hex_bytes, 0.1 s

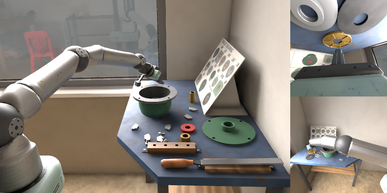R 64 496 1265, 52 71 47, -67 0 75, 0. Camera 553, -2 41 91, 100 5 0

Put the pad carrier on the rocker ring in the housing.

8057F8816800800800FFF
